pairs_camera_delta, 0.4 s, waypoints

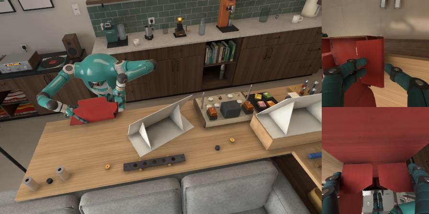R -562 60 1389, 79 31 53, -22 -66 72, 126, tips 0 -74 146, 12 73 148, -12 75 146. L -336 -20 1380, -32 74 59, 94 18 28, 34, tips 0 26 146, 12 -25 146, -12 -25 147. Base. Camera 1854, -7 -73 -68

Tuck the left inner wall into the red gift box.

R: position x=+0 y=+0 z=+0 rotation rx=+0.0 ry=+0.0 rz=+0.0 thumb thumb_x=+0 thumb_y=+1 thumb_z=+1 index index_x=+0 index_y=+0 index_z=+0 middle middle_x=+0 middle_y=-1 middle_z=+0 | L: position x=-15 y=+12 z=+6 rotation rx=-2.6 ry=-8.2 rz=+8.6 grip=-1 thumb thumb_x=+0 thumb_y=+0 thumb_z=+0 index index_x=+0 index_y=+0 index_z=+0 middle middle_x=+0 middle_y=+0 middle_z=+0 | base forward=+0 left=+0 turn_left=+0.0
